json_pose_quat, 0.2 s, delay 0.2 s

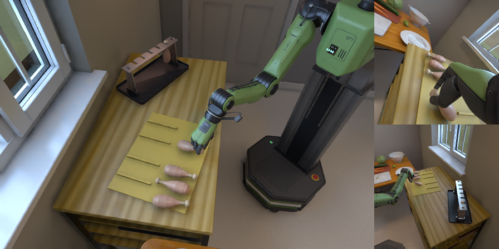R 700 -112 74, 6 -6 -100, 98 21 4, 9, tips 15 28 125, 16 62 126, 6 44 65, -10 42 58. Base. Camera 1119 310 913, -41 -51 -76, -78 62 1
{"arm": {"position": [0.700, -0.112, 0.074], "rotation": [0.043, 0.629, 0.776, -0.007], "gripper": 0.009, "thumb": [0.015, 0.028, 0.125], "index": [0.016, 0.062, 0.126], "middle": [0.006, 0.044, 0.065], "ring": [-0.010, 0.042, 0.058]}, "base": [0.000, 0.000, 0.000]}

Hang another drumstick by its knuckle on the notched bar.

{"arm": {"position": [0.706, -0.140, 0.113], "rotation": [0.061, 0.630, 0.774, -0.021], "gripper": 0.000, "thumb": [0.016, 0.038, 0.123], "index": [0.016, 0.053, 0.124], "middle": [0.006, 0.045, 0.065], "ring": [-0.010, 0.041, 0.058]}}
